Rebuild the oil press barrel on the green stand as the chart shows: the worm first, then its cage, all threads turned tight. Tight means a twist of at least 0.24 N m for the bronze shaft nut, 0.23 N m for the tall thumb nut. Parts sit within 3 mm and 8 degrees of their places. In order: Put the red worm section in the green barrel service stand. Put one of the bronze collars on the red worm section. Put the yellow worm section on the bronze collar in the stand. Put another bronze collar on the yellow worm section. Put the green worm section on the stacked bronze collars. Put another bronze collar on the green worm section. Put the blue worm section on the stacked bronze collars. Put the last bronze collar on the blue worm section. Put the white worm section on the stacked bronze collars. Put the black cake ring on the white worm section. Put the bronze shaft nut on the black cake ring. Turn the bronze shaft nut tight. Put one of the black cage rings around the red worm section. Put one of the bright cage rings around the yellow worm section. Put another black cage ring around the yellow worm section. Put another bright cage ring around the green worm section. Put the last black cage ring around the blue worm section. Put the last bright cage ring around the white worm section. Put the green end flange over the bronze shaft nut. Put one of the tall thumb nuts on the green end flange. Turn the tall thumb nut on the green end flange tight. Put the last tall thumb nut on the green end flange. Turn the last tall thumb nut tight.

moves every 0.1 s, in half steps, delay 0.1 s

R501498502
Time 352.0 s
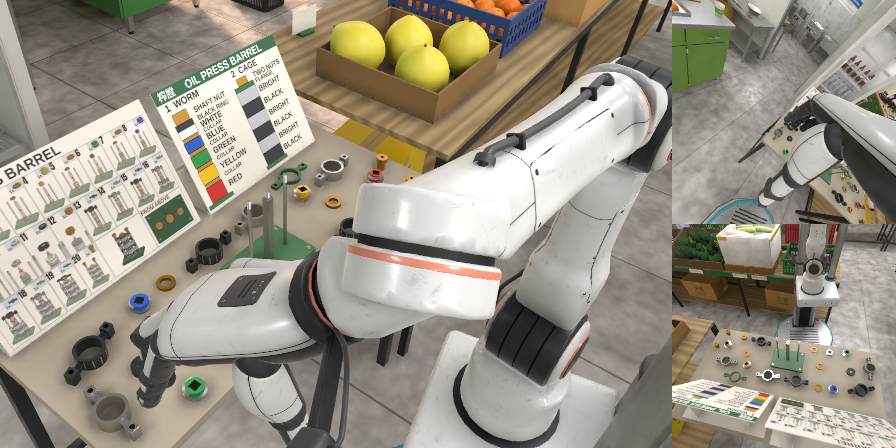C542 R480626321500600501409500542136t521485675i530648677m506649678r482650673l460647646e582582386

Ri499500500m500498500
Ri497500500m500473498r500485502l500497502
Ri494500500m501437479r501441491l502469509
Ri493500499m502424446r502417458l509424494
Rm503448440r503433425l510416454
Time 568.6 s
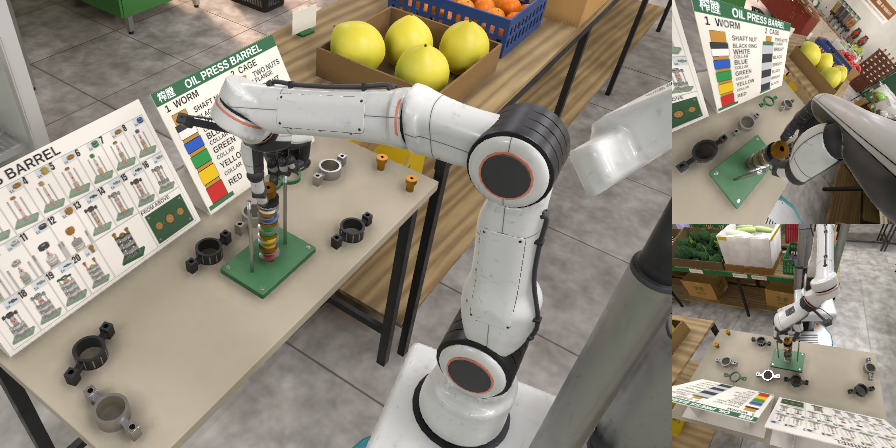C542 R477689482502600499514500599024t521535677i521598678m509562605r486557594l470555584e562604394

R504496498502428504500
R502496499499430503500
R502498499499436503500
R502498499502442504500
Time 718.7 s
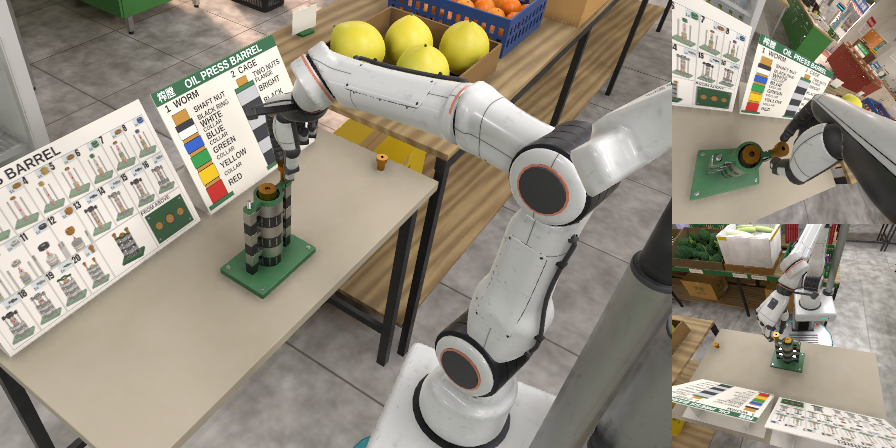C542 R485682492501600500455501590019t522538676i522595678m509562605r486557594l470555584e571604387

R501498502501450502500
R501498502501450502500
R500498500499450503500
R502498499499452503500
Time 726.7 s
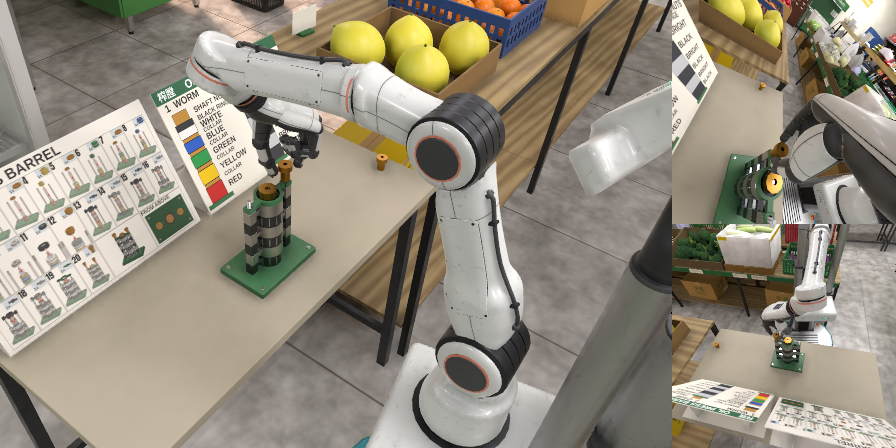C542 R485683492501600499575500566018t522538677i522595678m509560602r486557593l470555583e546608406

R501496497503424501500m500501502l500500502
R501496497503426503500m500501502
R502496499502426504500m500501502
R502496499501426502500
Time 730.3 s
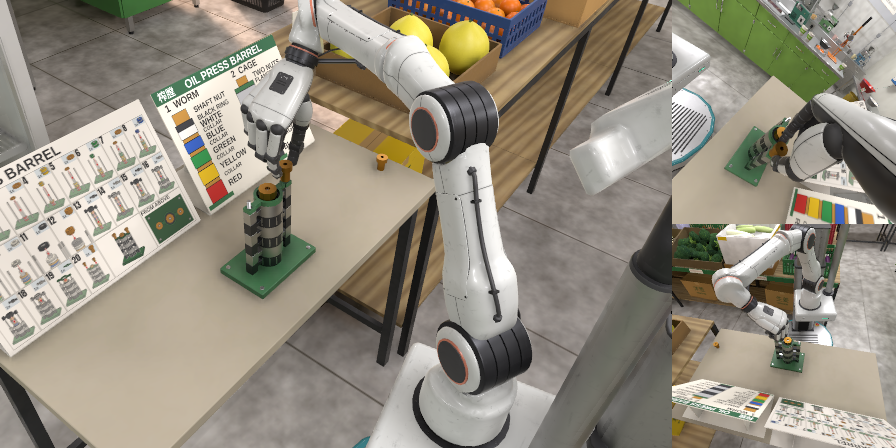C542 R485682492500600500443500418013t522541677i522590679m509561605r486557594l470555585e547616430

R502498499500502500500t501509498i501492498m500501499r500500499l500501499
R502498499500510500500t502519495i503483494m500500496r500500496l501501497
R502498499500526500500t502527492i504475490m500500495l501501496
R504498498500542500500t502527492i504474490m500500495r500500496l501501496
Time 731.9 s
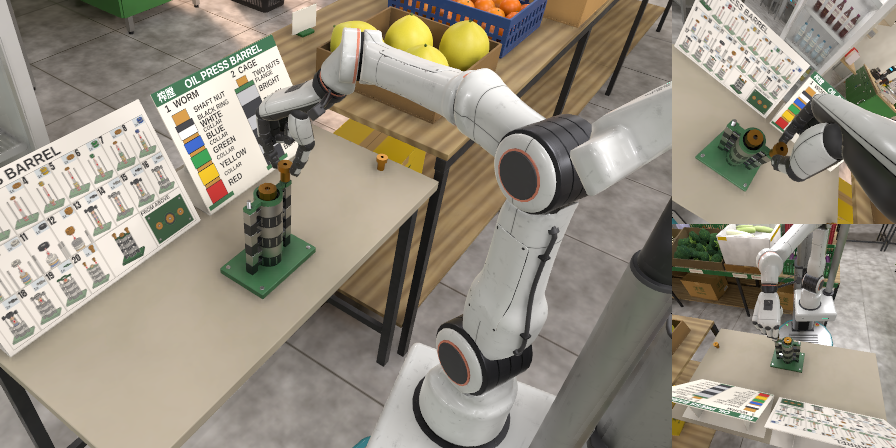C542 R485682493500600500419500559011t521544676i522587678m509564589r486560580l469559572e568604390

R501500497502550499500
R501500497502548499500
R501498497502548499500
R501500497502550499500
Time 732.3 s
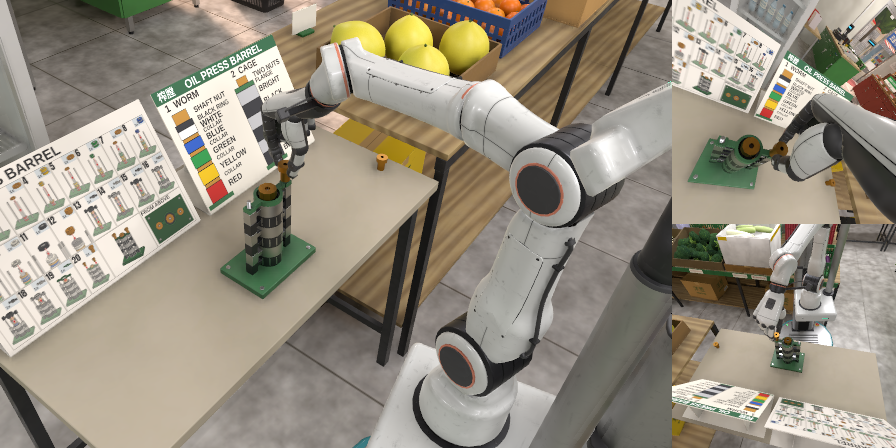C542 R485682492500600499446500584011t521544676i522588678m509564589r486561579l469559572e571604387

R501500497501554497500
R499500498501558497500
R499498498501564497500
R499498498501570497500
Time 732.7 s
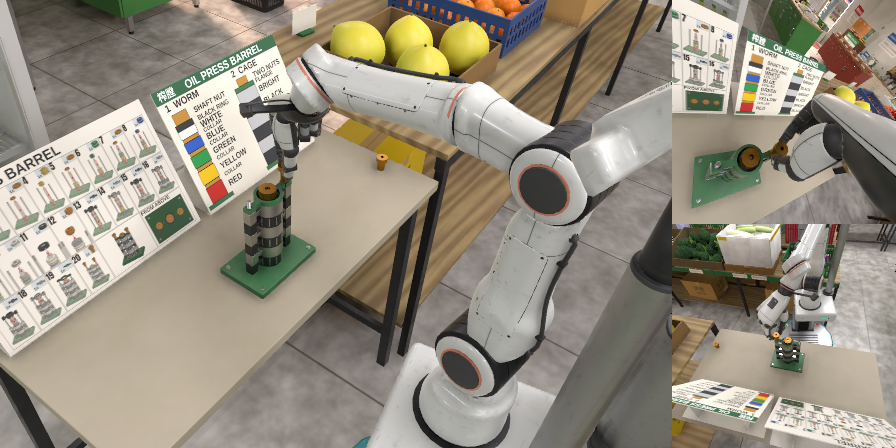C542 R485682492499600500486500599010t521544676i522588678m509564589r486561579l469559572e569604389

R499500498501572497500
R500498500501574497500
R500498500499576498500
R500498500499576498500
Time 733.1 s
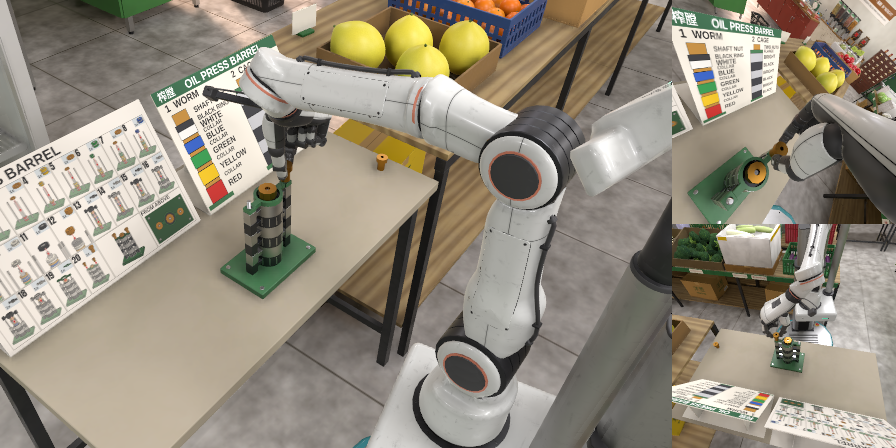C542 R485682492499600500540500591011t521544676i522588678m509564588r486561579l469559572e559605397

R500498500498574496500
R500498500498574496500
R500498500499576498500
R500498500499576498500
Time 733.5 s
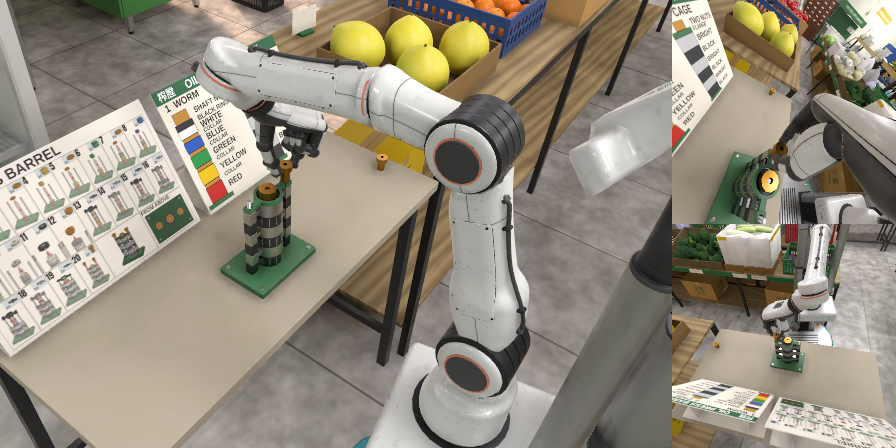C542 R485682492499600501583500556011t521544676i522588678m509564588r486561579l469559572e544609408

R500498500497574499500
R500498500497574499500
R501498502497568499500
R501498502497558499500
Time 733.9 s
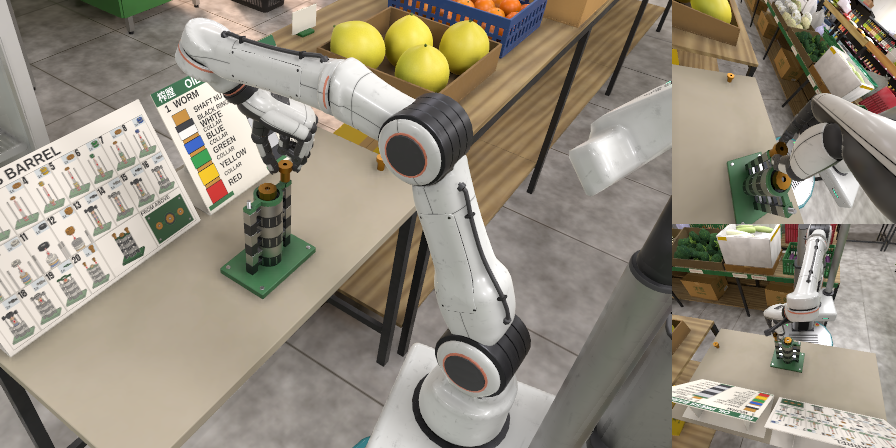C542 R485682492500600500600500505011t521544676i522588678m509564588r486561579l469559572e532616419

R500498500497536499500
R500498500500516500500
hold
hold
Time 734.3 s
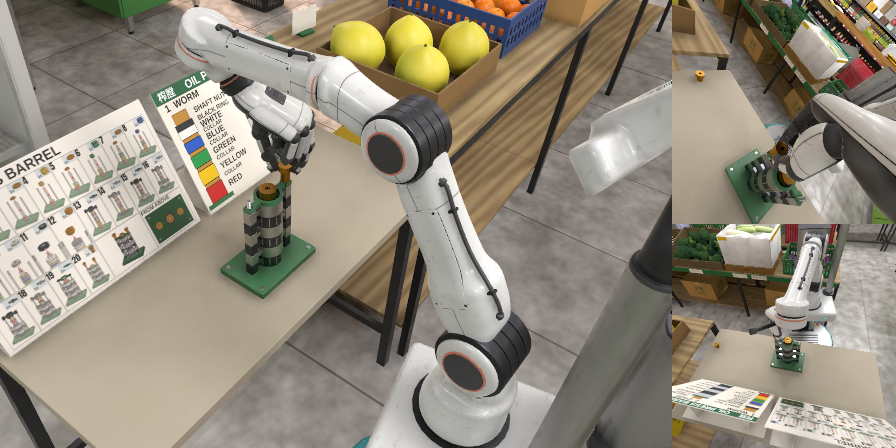C542 R485683492500600500599500488010t520544676i522588678m509564588r486561579l469559572e530619423

Rt503522493i504476492
R502498499500502500500t502510497i502489497
Rt500499500i500501500
R503498501500504500500
Rt500499500i500501500
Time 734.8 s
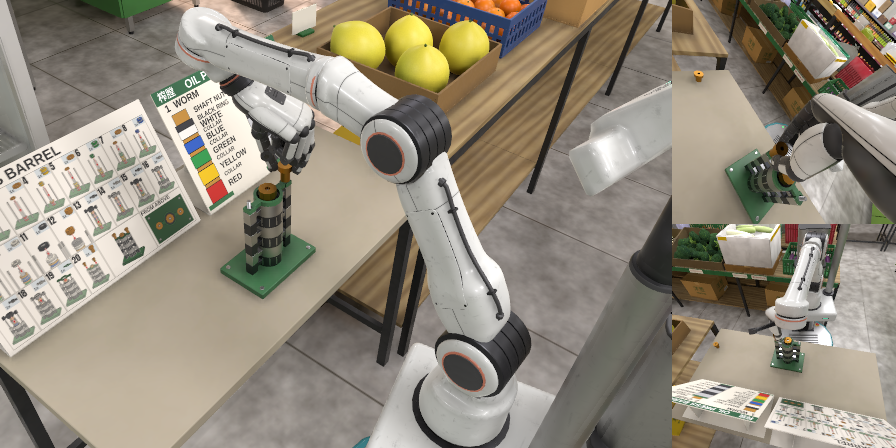C542 R485682492501600500599499487014t520542677i522590678m509564588r486561579l469559572e529619423

R502498499500498500500t500499500i499501500
R502498499500476500500t500497500i499503500
R502498499500452500500t501495500i500505500m500498507r500497504l501498505
R501496497500436500500t501496500m500499506r500498505l500498504
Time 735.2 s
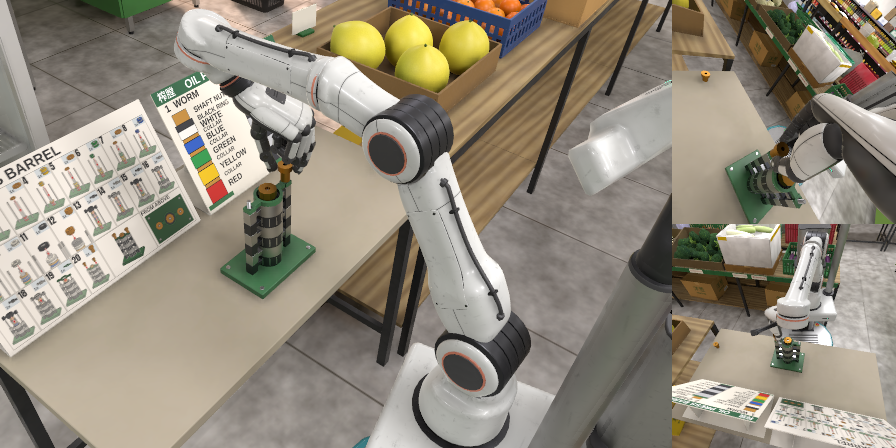C542 R485683492501600500600499498017t520540677i521592679m509564589r486561580l469559572e530618422

R501496497501428502500t501499500m500499511r500497509l501497508
R501498497501424502500m500500506r500499506l500499505
R501498497501424502500m500501506r499500505l500500504
R501496497503424501500m500500503r500500503l500500502
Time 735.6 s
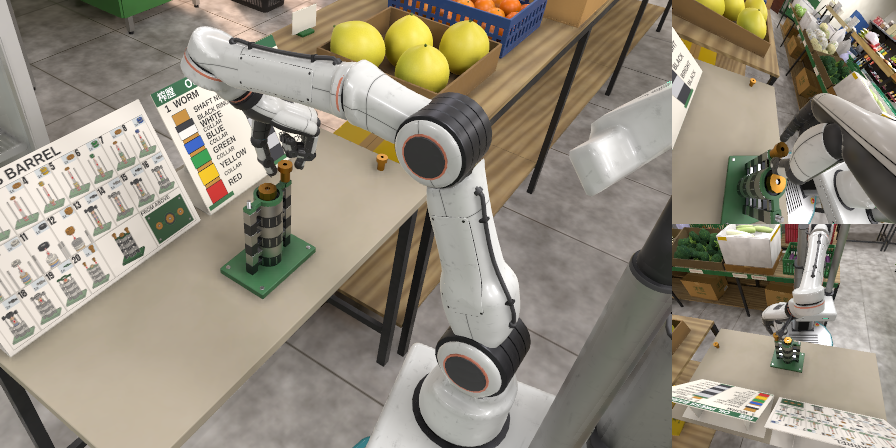C542 R485683492501600499583500556020t521538677i522596679m509562600r486558589l469556581e543609409

R502496499503426501500m500500503r500500503l501500502
R501496497501426502500m500500503r500500503l501500502
R502498499501424502500m500500503r500499502l501500502
R501498497502424504500
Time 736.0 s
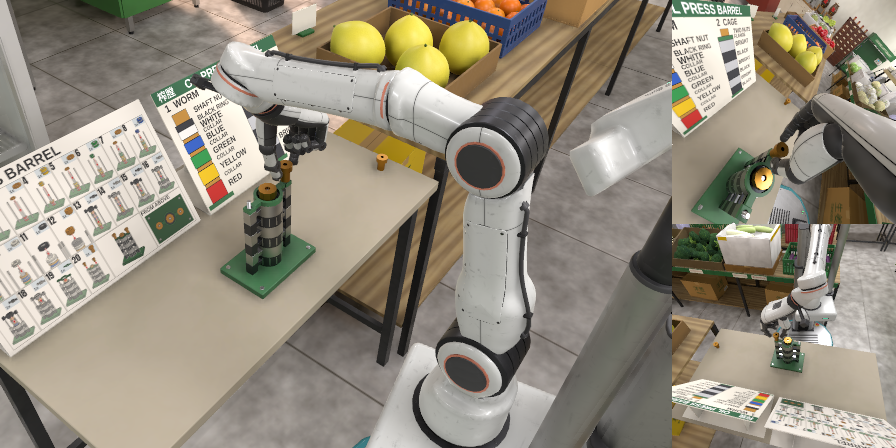C542 R485683492502600499541500591020t521538677i522596679m509562604r486558593l470556584e557605399

R503498497502424504500l500499501
R504496498502426504500
R502496499502426504500
R502498499502432504500
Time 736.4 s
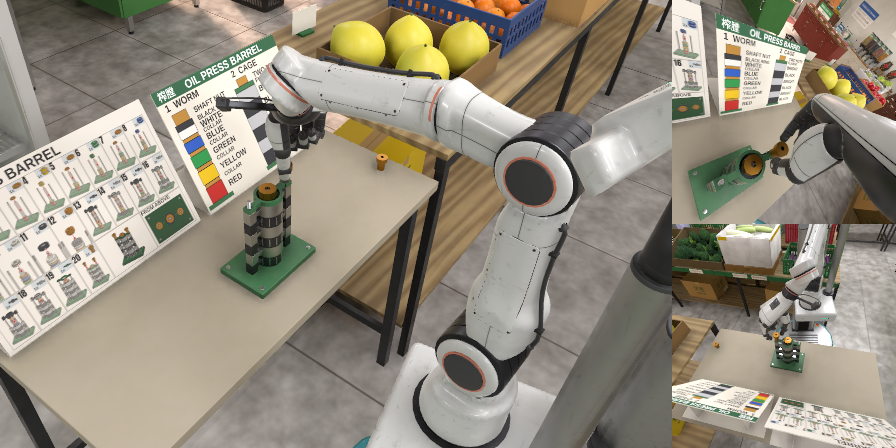C542 R485683492502600499486501599020t521538677i522596679m509562605r486557593l469555584e568604390

R502498499502438504500
R502498499502446504500
R502498499502448504500
R502498499499450503500
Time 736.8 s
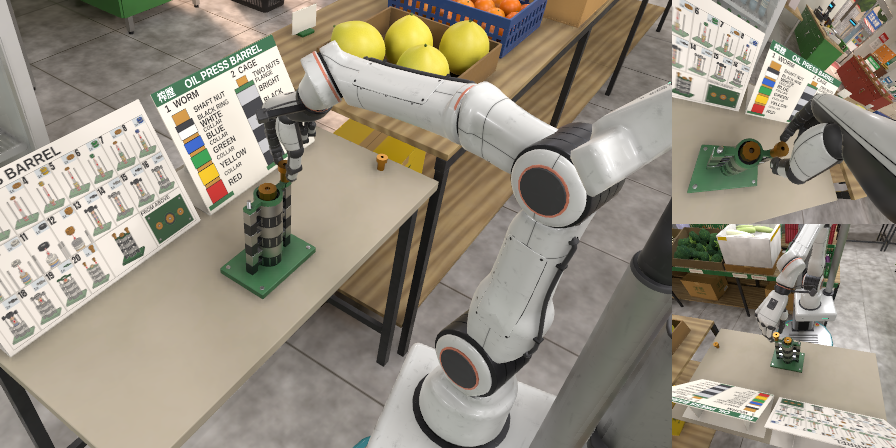C542 R485683492501600500446500584020t521538677i522596679m509562605r486557593l469555585e571604387

R501498502499450503500
R501498502499450503500
R500500500499450503500
R500498500499448503500
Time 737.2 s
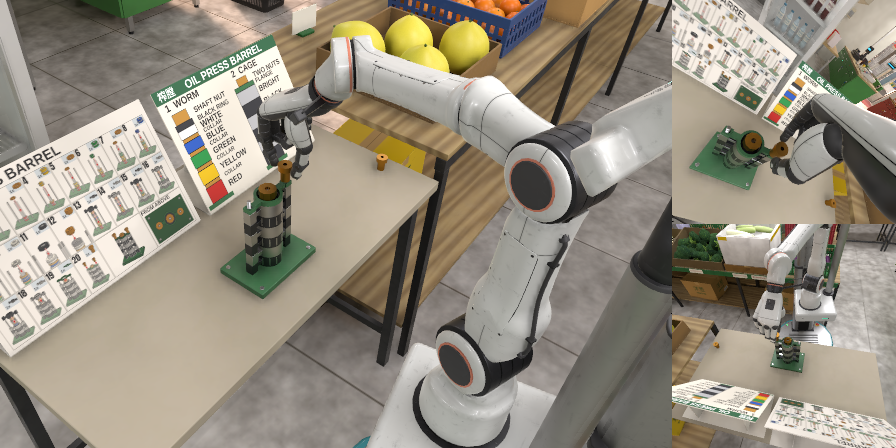C542 R485682492501600501421500562020t521538677i522596679m509562605r486557593l469555585e569604388

R500498500499444503500
R500498500498440501500
R500500500498436501500
R500500500498430501500
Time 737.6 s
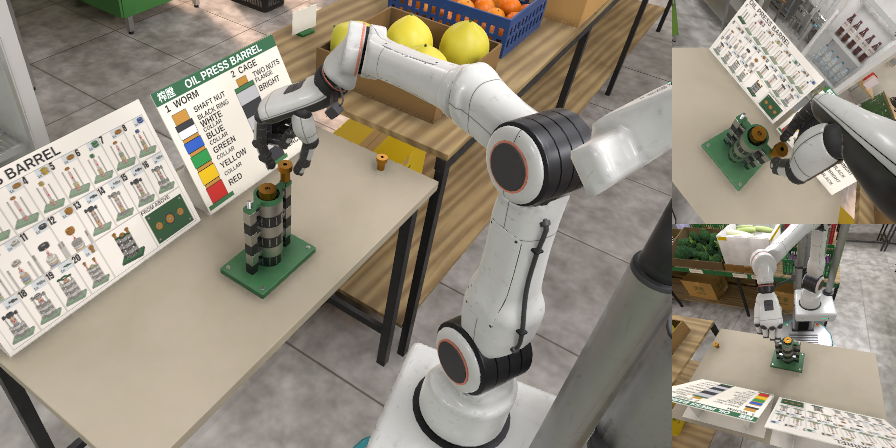C542 R485682492501600502402500518020t521538677i522596679m509562605r486557593l469555585e563605398

R502500499496426500500
R502500499496426500500
R500500500496424500500
R499500498497424499500
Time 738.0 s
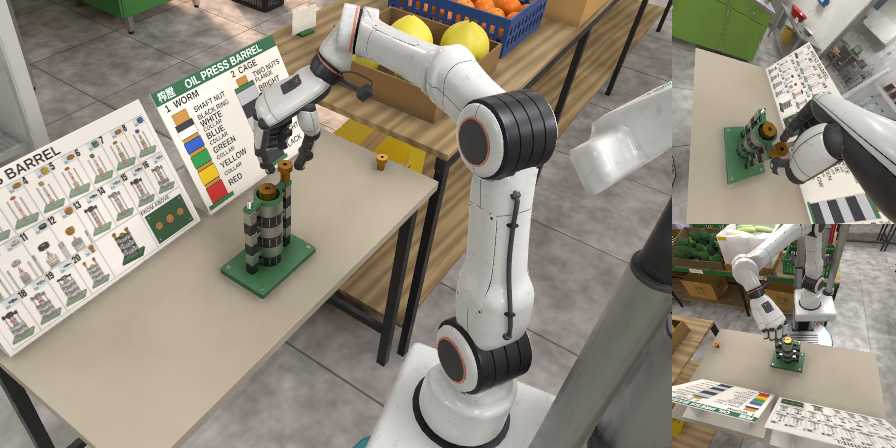C542 R485682492499600502407500463020t521538677i522596679m509562605r486557593l469555585e556608414

R499500498497426497500
R499500498497430497500
R500500500497438497500
R500500500497454497500
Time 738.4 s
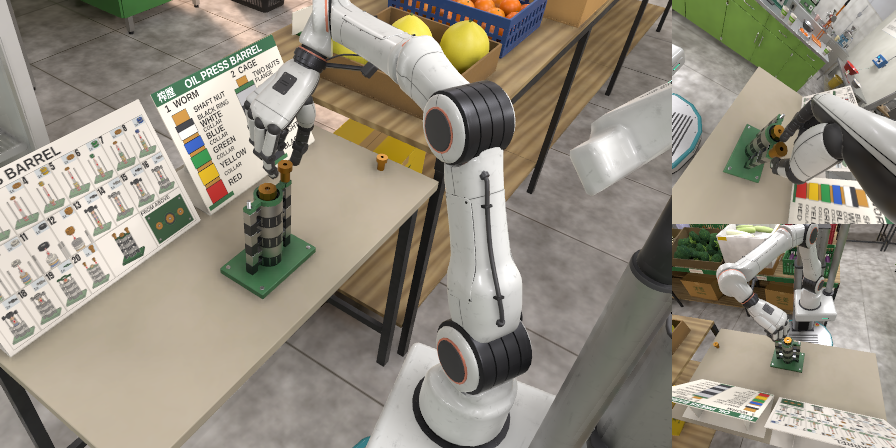C542 R485682492499600502438501421020t521538677i522596679m509562605r486557593l469555585e548614428

R499500498497476497500
hold
hold
hold
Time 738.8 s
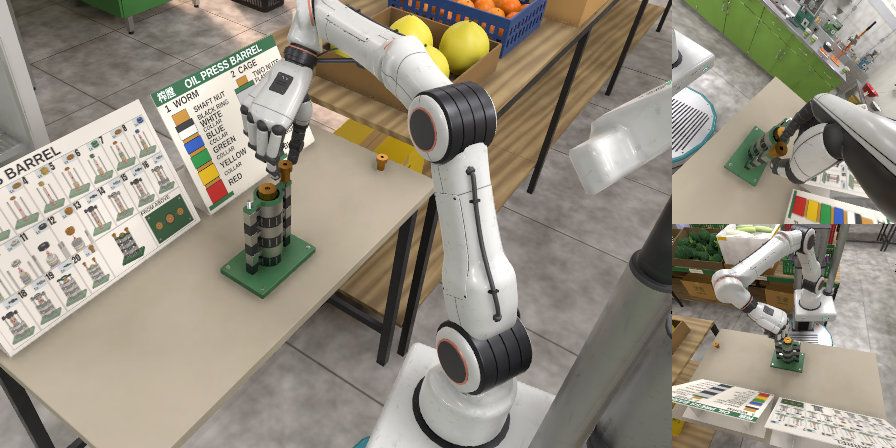C542 R485683492500600501447500415020t521538677i522596679m509562605r486557593l469555585e546616431

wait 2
R503498497
hold
R503498497
hold
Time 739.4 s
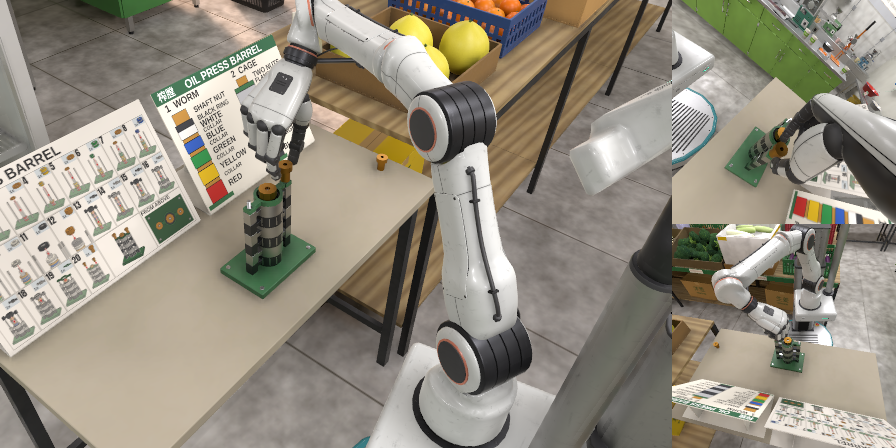C542 R485683492500600500447500415020t521538677i522596679m509562605r486557593l469555585e546616431

hold
Rt500501500i499496499
R502498499500502500500t500505500i500493499
Ri500494500
R501498497500502500500t500504500i500496500
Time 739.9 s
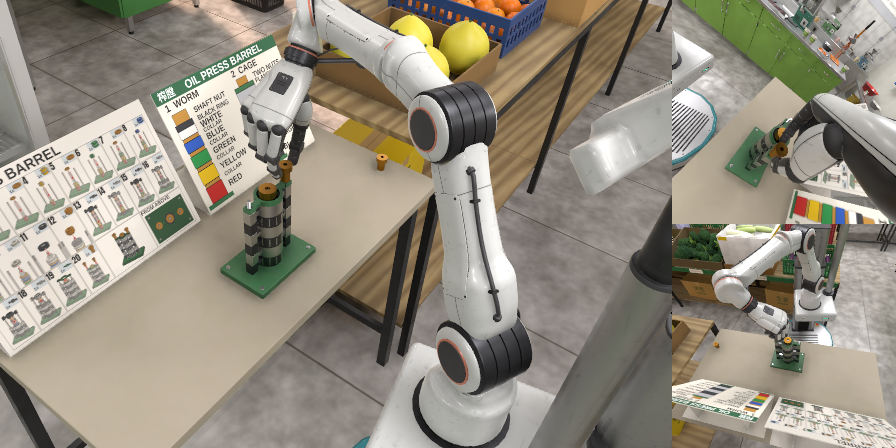C542 R485683492500600500446500416013t521542677i522591678m509562605r486557593l469555585e546616431

R501498497500504500500t500499500i500495500
R501498497500506500500i500494500
R502500499500520500500t500501500i500499500
R502500499500538500500t501513497i501491497m500500498r500500498l501500498
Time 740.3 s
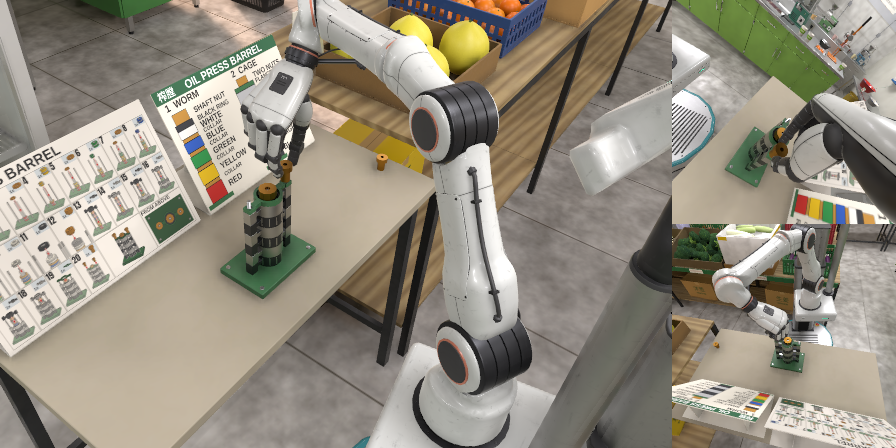C542 R485683492501600500440500420013t521541677i522587679m509562605r486557593l469555585e547615429

R502500499501556502500t502522494i503481493m500499495r500500496l501501496
R502498499503568501500t503528491i504474490m500500495r500500496
R502496499503574501500m500500495r500500496l501501496
R502498499503576503500i505474490m500500496r500500496l501501497
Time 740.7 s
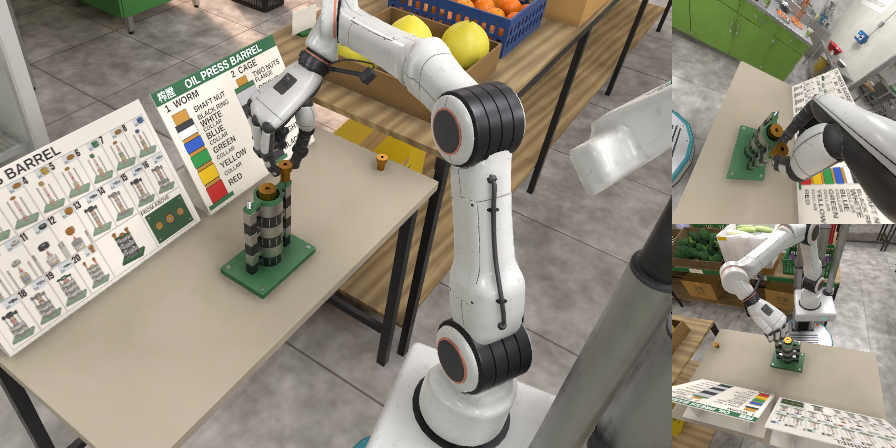C542 R485683492502600499410501456009t520544676i522586678m509562600r486557589l470556580e554609418

R502498499503576503500m500500496r500501496l501501497
R504498498503576503500m500500496r500501496l500501497
R503498497505574502500t505527491m500500496r500501496l500501497
R503498497505572502500m500500496r499501496l500501497
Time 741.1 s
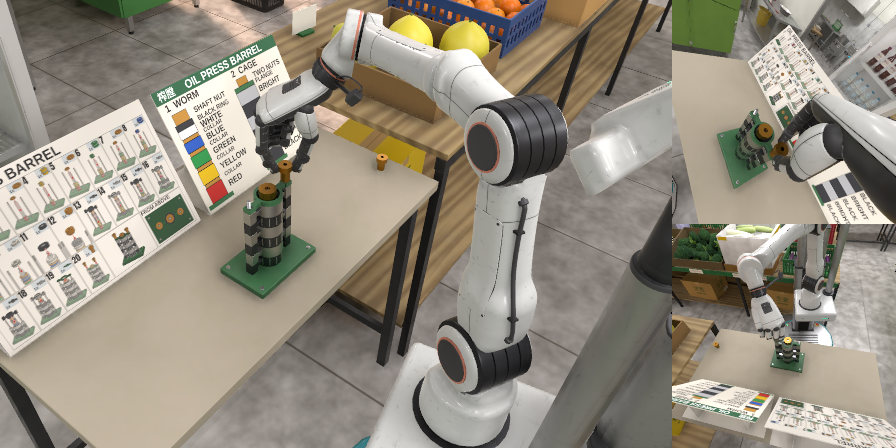C542 R485683492501600499401501511009t519544676i524586678m509562594r486558584l470558576e562605402

R501498497504568500500m500500496r499501497l500501497
R501498497503562501500
R503498497503558501500t507526492m500501497r500502498
R503498497504552498500
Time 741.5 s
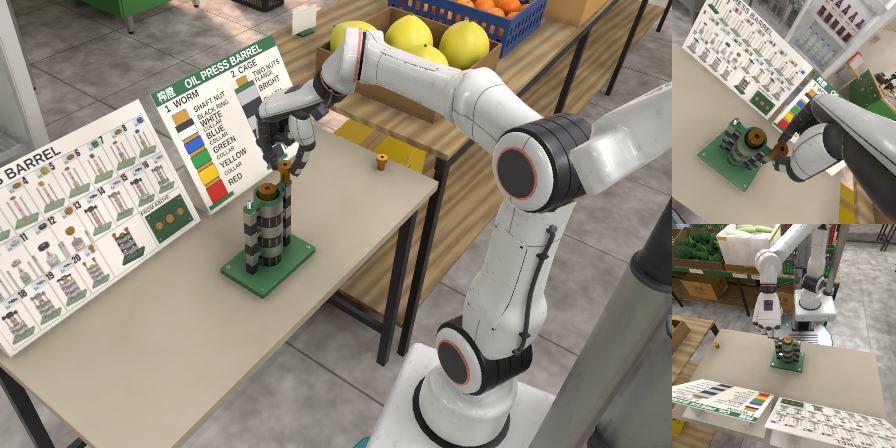C542 R485683492500600499417500556009t519544676i524587678m509563590r486559580l469559573e568604391

R501498497504550498500
R501498497502550499500
R503498497502550499500
R501498497502550499500
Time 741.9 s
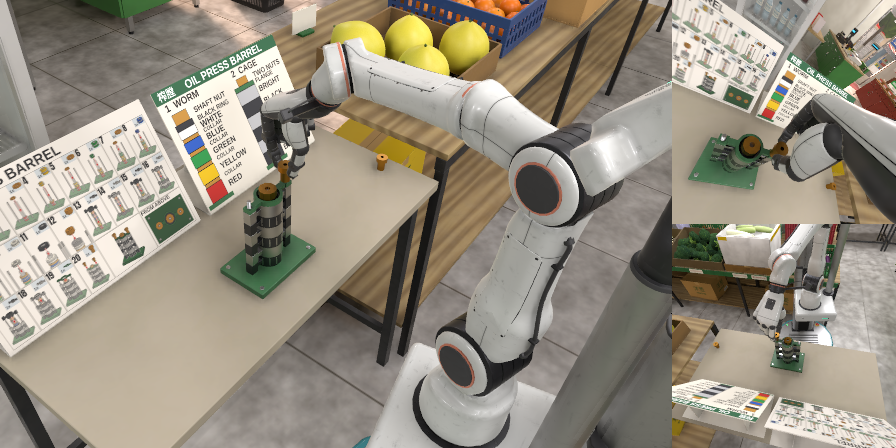C542 R485683492500600500443500582009t521544676i524587678m509563589r486560580l469559573e571604387

R500498496501552497500i502474491m500501500r499502499
R500498496501554497500
R501498497501560497500
R502498499501568497500i505473490
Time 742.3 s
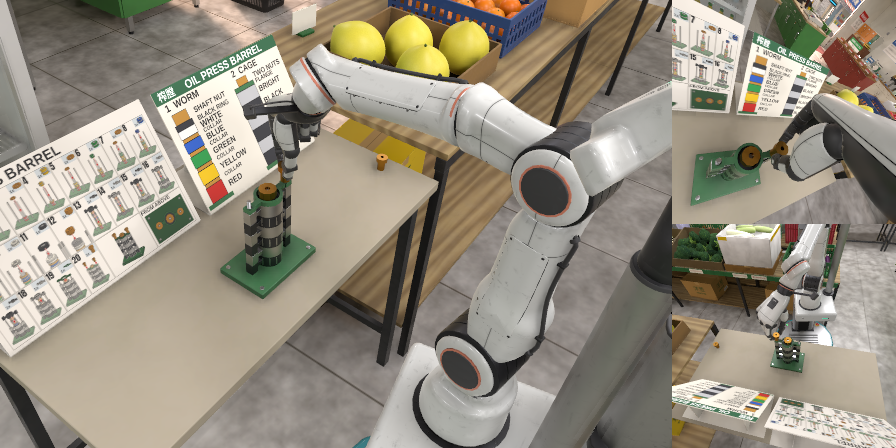C542 R485683492499600500475500597009t522545676i522588678m510564588r485561579l469559573e571604388

R500498500501574497500
R500498500499576498500
R500498500499574498500
R500498500498576496500
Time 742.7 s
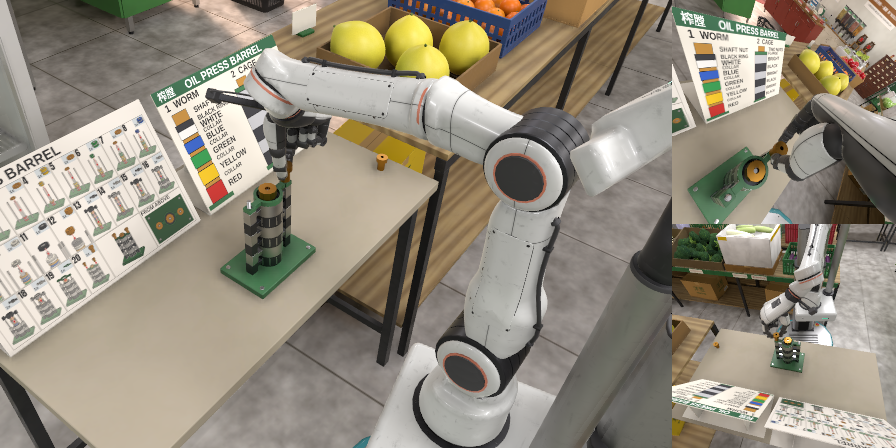C542 R485683492499600500536500593010t523545676i523587678m510564589r485561579l469559573e560605397

R500498500498574496500
R500498500499576498500
R500498500499576498500
R500498500497574497500
